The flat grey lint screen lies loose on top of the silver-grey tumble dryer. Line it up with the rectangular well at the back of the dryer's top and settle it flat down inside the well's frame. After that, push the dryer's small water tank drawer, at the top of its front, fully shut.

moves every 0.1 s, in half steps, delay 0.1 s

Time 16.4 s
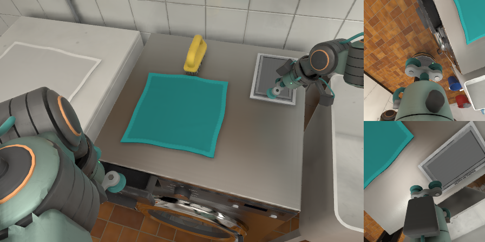C557 R557646363465589530565500576040e598568277 L463600279500600502588500548040e486547197

L484546505522512503500
L478562505530516503500
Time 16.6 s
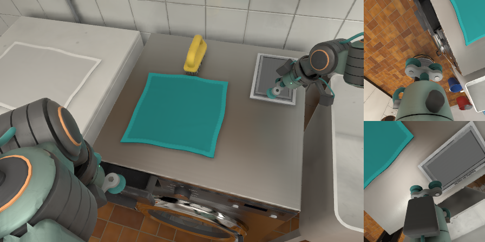C557 R557646363465589530565500576040e598569277 L462602279499600506589498546040e485547197

L476568505532518503500
L474570507534518504500
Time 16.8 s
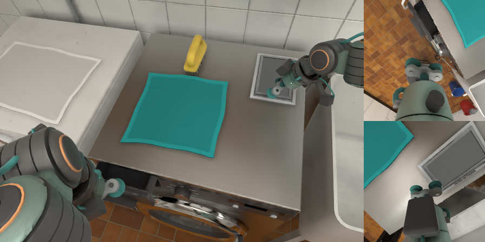C557 R557646363465589530565500576040e598569277 L459609280499599517591494540040e482545193

L476572509536518504500
L476570509536518504500
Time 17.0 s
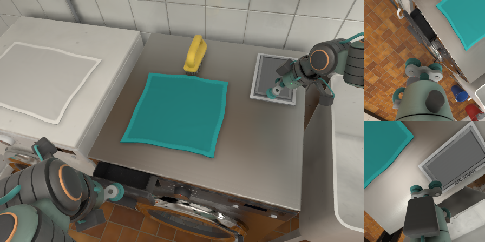C557 R557646363465589530565500576040e598569277 L456619281499595532595491531040e476544189

L474570507534518502500
L474570507534516502500
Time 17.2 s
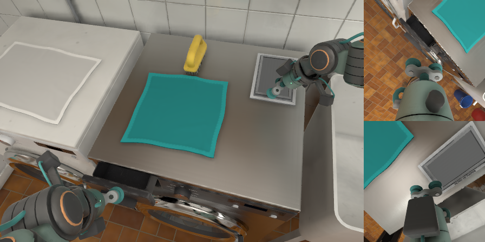C557 R557646363465589530565500576040e598569277 L454624282499591541596489525040e474545189

L476570509534516504500
L476570509536518504500
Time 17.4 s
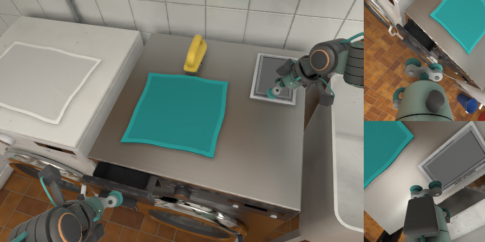C557 R557646363465589530565500576040e598569277 L451633283502584554598487516040e466548188

L476570509536518504500
L476572509534518504500
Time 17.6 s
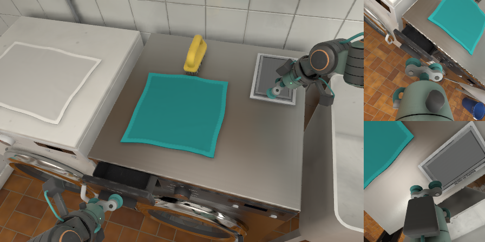C557 R557646363465589530565500576040e598569277 L449639283504579562599487510040e463550188

L476572511534518504500
L478572511534518502500
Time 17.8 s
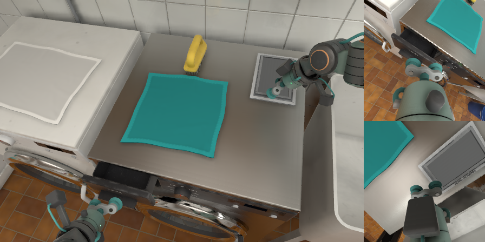C557 R557646363465589530565500576040e598569277 L447646285507571570599488502040e456555189

L478572511536518502500
L481572513536518504500
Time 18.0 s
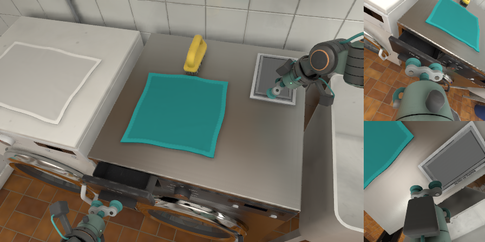C557 R557646363465589530565500576040e598569277 L445654286511562578599490494040e449563191

L481570513534516504500
L483570513534516502500
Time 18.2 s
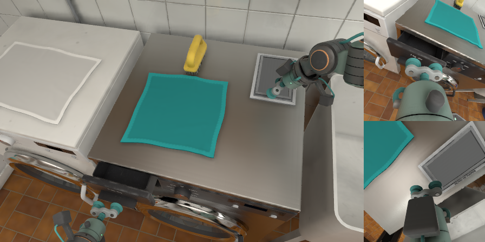C557 R557646363465589530565500576040e598569277 L443662287516552584599493486040e442573192

L487570513534516502500
L491566512530516505500
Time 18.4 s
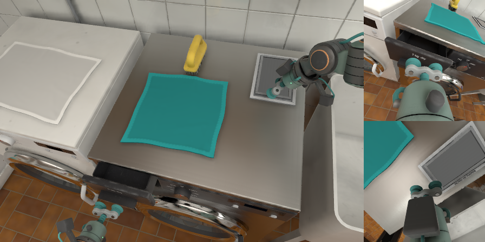C557 R557646363465589530565500576040e598569277 L441671289521539590598496478040e435591195

L494550510520510503500
L500534508
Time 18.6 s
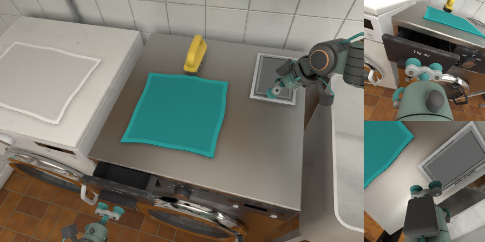C557 R557646363465589530565500576040e598569277 L440677290525532591597500474040e433600196

L502516506504502500500
hold
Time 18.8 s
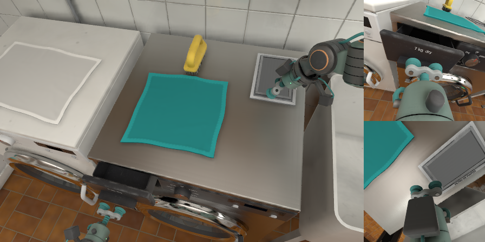C557 R557646363465589530565500576040e598569277 L440679291525531592596500474040e433602197

L500500500
hold
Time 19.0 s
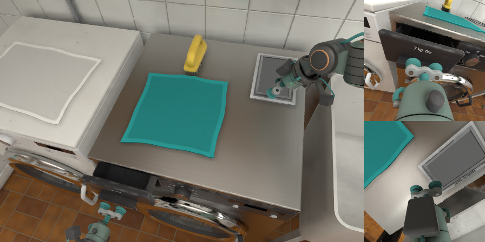C557 R557646363465589530565500576040e598569277 L440679291526531592596500473040e433603197

R500500500
L504498510
L507500522
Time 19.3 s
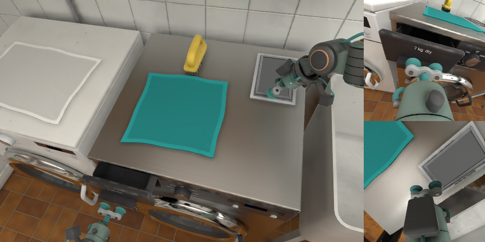C557 R557646363465589530565500576040e598569277 L440679291526531592596500473040e433603197

L510500536
L512500545
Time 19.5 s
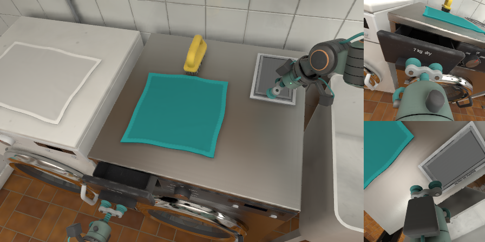C557 R557646363465589530565500576040e598569277 L441679293526531592596500473040e434604198

L514500549
L514500549
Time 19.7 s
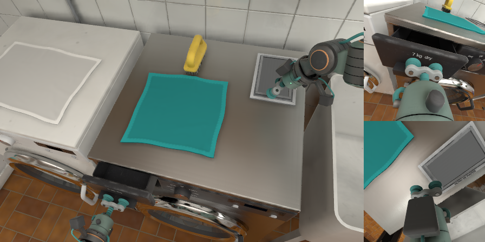C557 R557646363465589530565500576040e598569277 L442679298526531592596500473040e436605201

L512500549
L514498549
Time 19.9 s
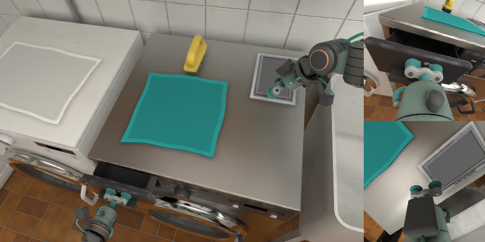C557 R557646363465589530565500576040e598569277 L443679303526531592596500473040e438607204

L514498547
L514500543
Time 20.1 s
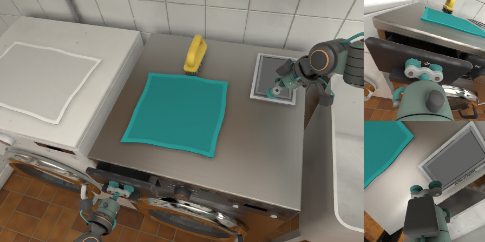C557 R557646363465589530565500576040e598569277 L445679308526531592596500473040e440610206

L512500535
L507500526
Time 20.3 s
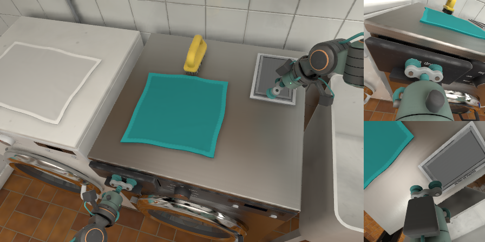C557 R557646363465589530565500576040e598569277 L446679313526530592596500473040e443612209

L505500518
L503498512
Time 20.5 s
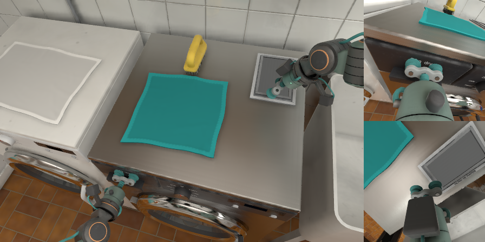C557 R557646363465589530565500576040e598569277 L447679315526531592596500473040e444613210

hold
L500498506
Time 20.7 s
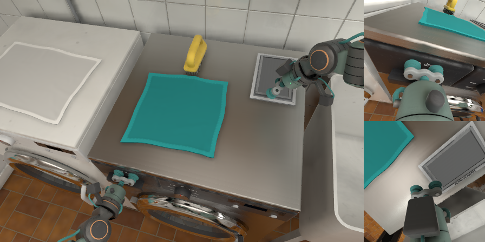C557 R557646363465589530565500576040e598569277 L447679316526531592596500473040e445614211

hold
hold
L498496492
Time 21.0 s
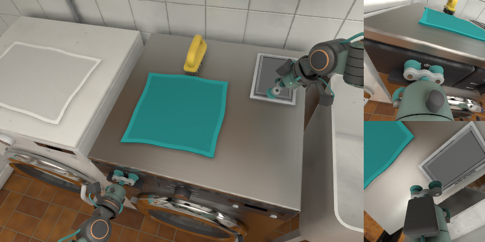C557 R557646363465589530565500576040e598569277 L447679317526531592596500473040e445614211

L493494478
L488490457
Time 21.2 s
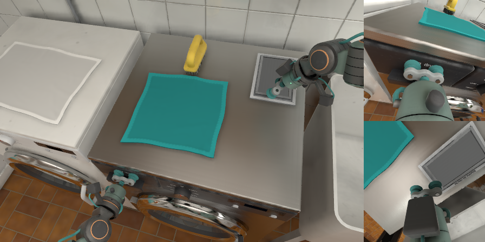C557 R557646363465589530565500576040e598569277 L447679316526530592596500473040e444614210

L483490439
L481490431
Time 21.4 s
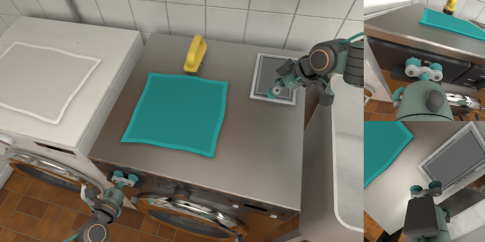C557 R557646363465589530565500576040e598569277 L446678312526530592596500473040e442611209

L481492435
R500500500 L486494453
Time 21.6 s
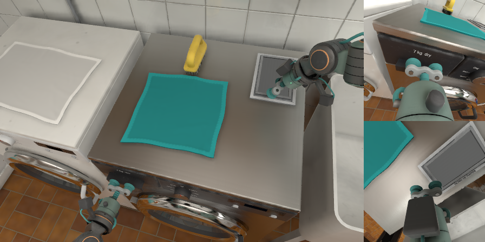C557 R557646363465589530565500576040e598569277 L444677305525531592596500473040e439606205

L493496470
L497498486
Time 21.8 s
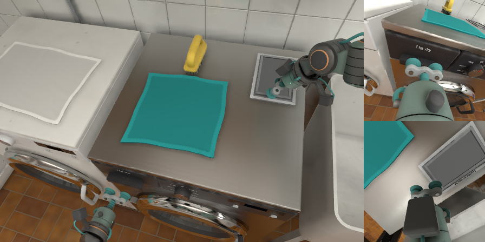C557 R557646363465589530565500576040e598569277 L442676300525530592596500473040e437604202

hold
hold
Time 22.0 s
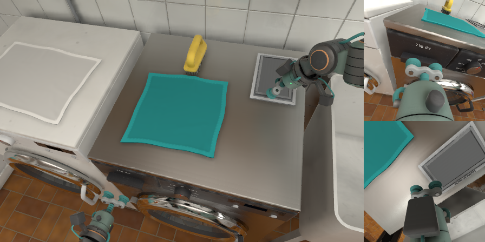C557 R557646363465589530565500576040e598569277 L442676298525531592596500473040e436603201

hold
hold
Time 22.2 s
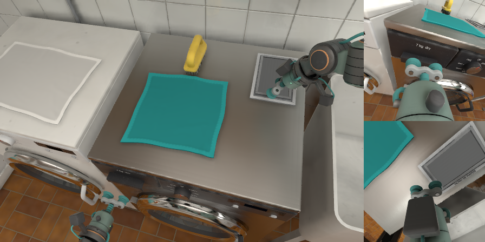C557 R557646363465589530565500576040e598569277 L442676298526531592596500473040e436603201

hold
hold
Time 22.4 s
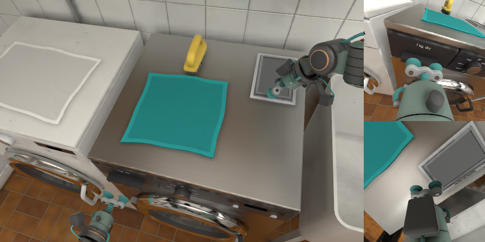C557 R557646363465589530565500576040e598569277 L442676298526531592596500473040e436603201

hold
hold
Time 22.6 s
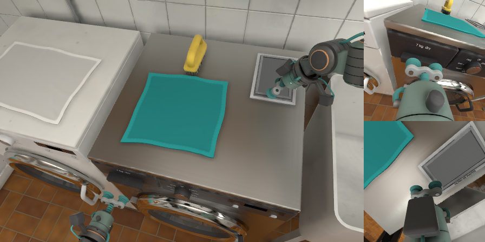C557 R557646363465589530565500576040e598569277 L442676298526531592596500473040e436603201

hold
hold
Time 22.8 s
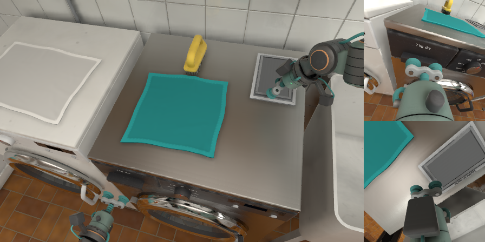C557 R557646363465589530565500576040e598569277 L442676298526531592596500473040e436603201

done
